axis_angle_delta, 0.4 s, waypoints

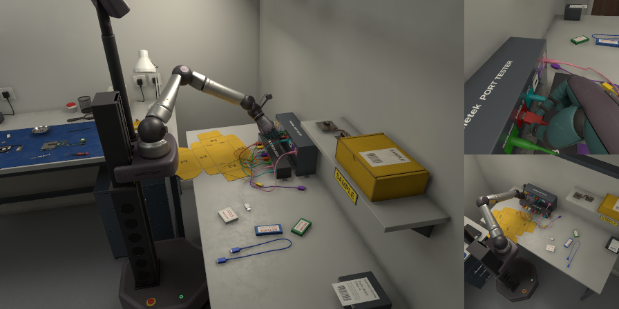R 666 105 974, 62 -3 -78, -4 -100 1, 3, tips 16 33 124, 16 58 126, 6 45 63, -11 43 56, -22 41 51. Base. Camera 202 -1346 1819, 13 84 -53, 98 -17 -4

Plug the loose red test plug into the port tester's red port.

position: 0.7 0.0 0.8; rotation: 0.01 1.00 0.01 15.4; gripper: 0.0; thumb: 1.0 3.4 -1.6; index: 0.8 -3.4 -1.8; middle: 0.0 0.0 0.0; ring: 0.0 0.0 0.0; little: 0.0 0.0 0.0
base: 0.0 0.0 0.0
